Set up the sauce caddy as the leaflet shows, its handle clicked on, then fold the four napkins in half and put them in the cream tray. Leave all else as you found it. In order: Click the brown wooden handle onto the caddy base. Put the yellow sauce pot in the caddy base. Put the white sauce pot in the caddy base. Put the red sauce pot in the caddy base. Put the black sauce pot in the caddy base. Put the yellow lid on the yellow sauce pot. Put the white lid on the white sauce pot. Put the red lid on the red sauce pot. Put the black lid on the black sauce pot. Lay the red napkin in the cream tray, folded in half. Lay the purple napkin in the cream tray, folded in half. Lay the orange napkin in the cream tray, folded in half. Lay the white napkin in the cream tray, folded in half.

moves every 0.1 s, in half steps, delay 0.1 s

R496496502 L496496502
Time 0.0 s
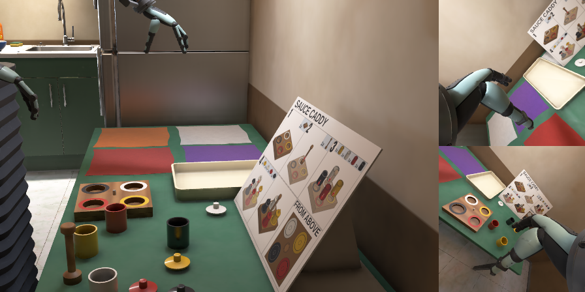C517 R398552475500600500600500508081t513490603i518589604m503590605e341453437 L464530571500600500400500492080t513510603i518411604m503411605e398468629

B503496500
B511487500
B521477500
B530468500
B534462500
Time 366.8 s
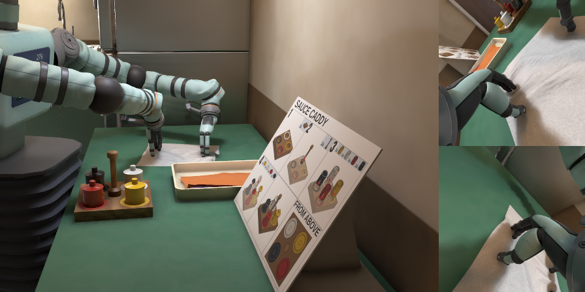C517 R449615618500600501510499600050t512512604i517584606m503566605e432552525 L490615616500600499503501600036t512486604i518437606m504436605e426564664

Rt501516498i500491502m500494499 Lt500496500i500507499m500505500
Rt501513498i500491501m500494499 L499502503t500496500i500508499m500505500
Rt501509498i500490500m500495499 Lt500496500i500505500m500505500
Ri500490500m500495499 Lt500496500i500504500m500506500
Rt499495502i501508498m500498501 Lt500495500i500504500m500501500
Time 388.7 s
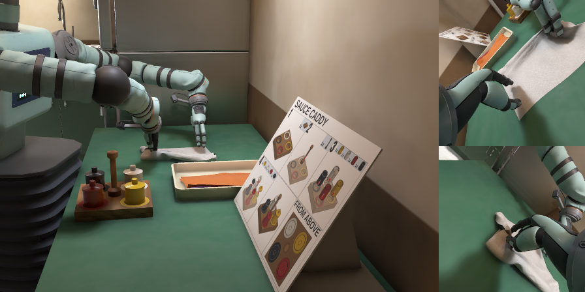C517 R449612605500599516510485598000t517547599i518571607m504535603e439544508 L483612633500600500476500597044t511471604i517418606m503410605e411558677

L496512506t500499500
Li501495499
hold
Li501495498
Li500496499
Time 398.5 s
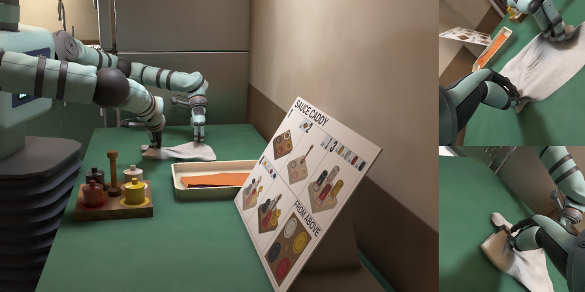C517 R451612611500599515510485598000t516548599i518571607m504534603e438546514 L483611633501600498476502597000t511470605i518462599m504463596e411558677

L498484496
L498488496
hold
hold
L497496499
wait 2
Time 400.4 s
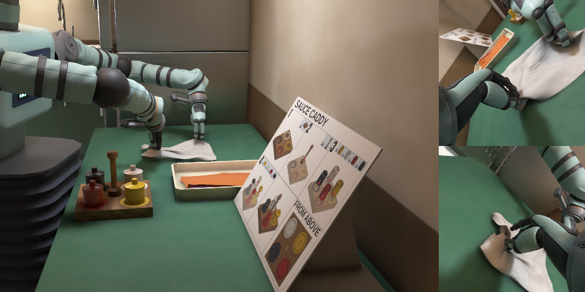C517 R451612611500599515510485598012t514536603i518582606m504538603e438546514 L483609632501600498476502597000t511470605i518462599m504463596e411557678

Rt496490502i500507498m500506502
Rt498492501i500505499m500506502
Ri500505499m500506502
Ri500503499m500507502
Ri500503499m500507502
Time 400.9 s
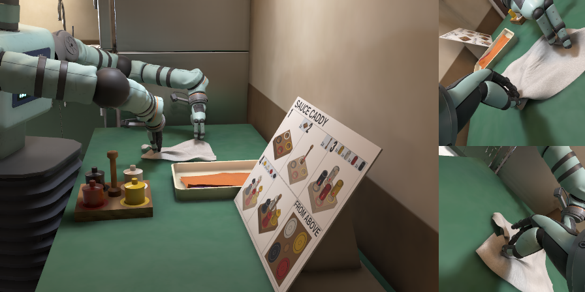C517 R451612611500599515510485598027t512527604i518587605m504546606e438546514 L483609632501600498476502597000t511470605i518462599m504463596e411557678

Rm500507502
Rm500507501
R495492498m499507501
R495488498m499507501e500488504
R496482500499498498500m500507501
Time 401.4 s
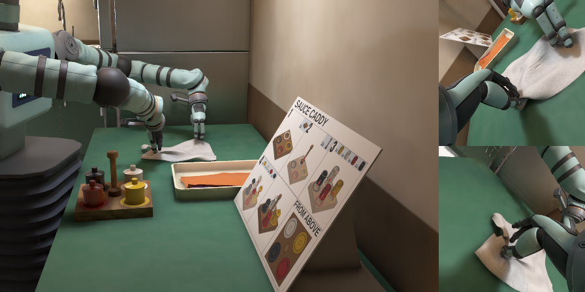C517 R451611611500599515510485598034t512526604i518589604m504557608e438544514 L483609632501600498476502597000t511470605i518462599m504463596e411557678

R493478503m500507501
R489480505497496499500m500507500
R486480507493492499500m500507500
R480486509491488500500m500507500
R477494511488486499500m500507500
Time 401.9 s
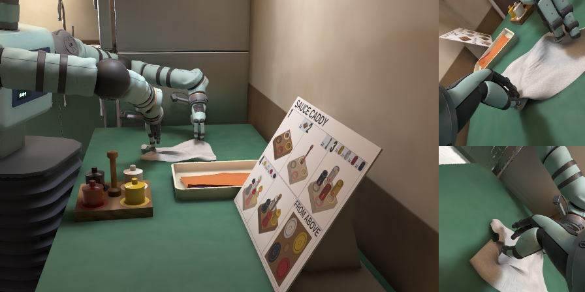C517 R447607613500600509502491600040t512526604i518589604m504568609e438541517 L483609632501600498476502597000t511470605i518462599m504463596e411557678

R476498509488486499500m500507500
R479500508488488499500m500507499
R486498507491490500500m500507499
R488498503496492500500m500507499
R491498500497496499500t500501500m500507499
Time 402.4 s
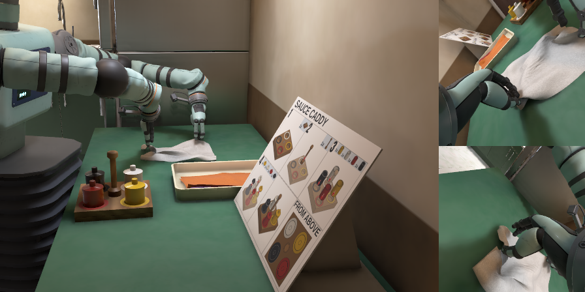C517 R444608615500600501493499600045t512526604i518589604m504578608e436542523 L483609633501600498476502597000t511470605i518462599m504463596e411557678

Rm500507499
R497496499m500507499
Rm500507498
Rm500506498
L502496499
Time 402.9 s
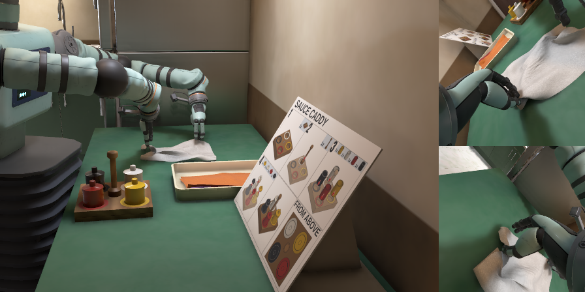C517 R443608615500600501492499600049t512527604i518589604m504588606e435542523 L483609632501600498476502597000t511470605i518462599m504463596e411557678

L506498499
L512498501
L517498503
L520500506
L523500507
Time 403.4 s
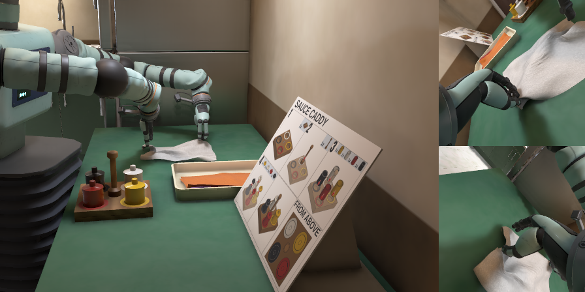C517 R443608615500600501492499600050t512527604i518589604m504590605e435542523 L488610633500600498476502597000t511470605i518462599m504463596e414558675

L522500505
L519500502
L514498502
L507498501
L503496501
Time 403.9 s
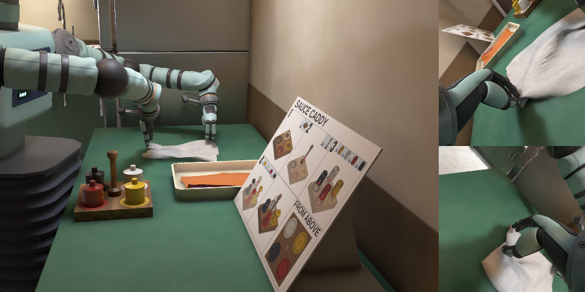C517 R443608615500600501492499600050t512527604i518589604m504590605e435542523 L493611635500600498476502597000t511470605i518462599m504463596e418560672

hold
hold
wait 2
L498496496
L498496492 B499503500
L499496485 B499506500
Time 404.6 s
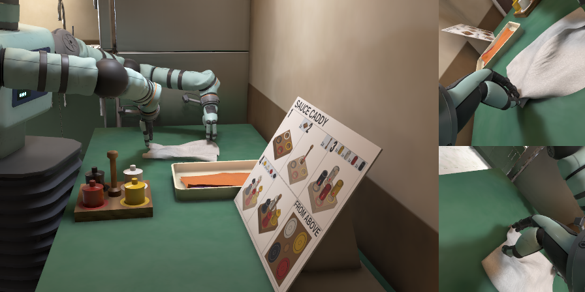C517 R443608616500600501492499600050t512527604i518589604m504590605e435542524 L493611634501600499476501597000t511470605i518462599m504463596e419560672

L499498483 B498509500
L499498480 B498511500
L499496479 B498511500
L499496480 B498508500
B499505500
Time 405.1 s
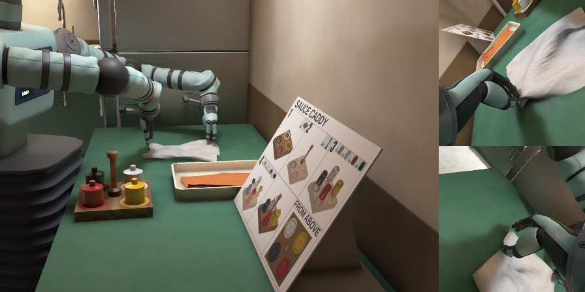C517 R443608622500600500492500600050t512527604i518589604m504590605e435542529 L493611635501600498476502597000t511470605i518462599m504463596e420560676

L498494490
hold
hold
hold
hold
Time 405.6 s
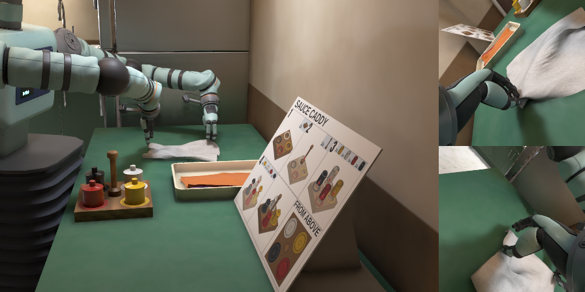C517 R443608621500600501492499600050t512527604i518589604m504590605e435542529 L493611635501600498476502597000t511470605i518462599m504463596e420560677

L497496499
hold
R501498497
R506502499501498497500
R512506503502498495500
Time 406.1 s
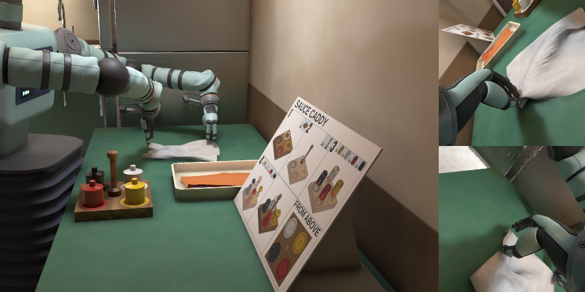C517 R444608622501600501491499600050t512527604i518589604m504590605e435543530 L493611635501600498476502597000t511470605i518462599m504463596e420560677

R520510504501498493500
R517514503501496493500
R514516502
R509514500500500496500
R502512499
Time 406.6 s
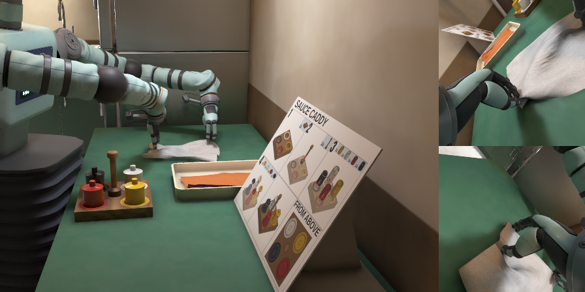C517 R449613623505600502490499599050t512527604i518589604m504590605e433547532 L493611635501600498476502597000t511470605i518462599m504463596e420560677

R499508498
R497506499
R496506497
R498506496
hold
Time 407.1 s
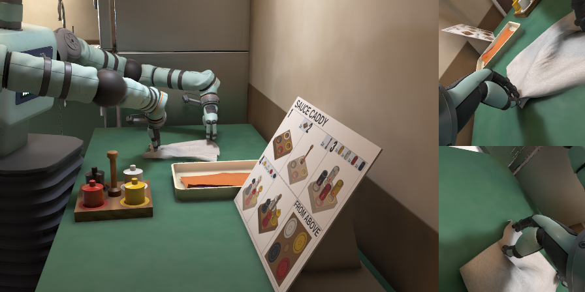C517 R449615623506600502490499599050t512527604i518589604m504590605e432549532 L493611635501600498476502597000t511470605i518462599m504463596e420560677

Rt500501499
hold
R497500499t499500500
hold
Rt500501500
Rt501503499
R497500499497500499500t502504499
